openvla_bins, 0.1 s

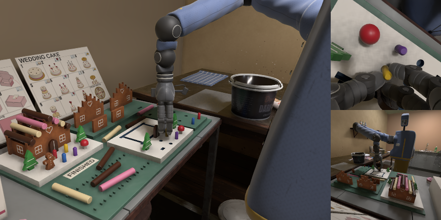R -1 69 1058, 0 97 24, 3 24 -97, 0, tips 0 -12 176, 15 13 178, -15 5 176. Camera 503, 4 -93 -36

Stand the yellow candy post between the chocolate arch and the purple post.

128 129 129 128 128 128 0 128 128 128 128 128 128 128 128 128
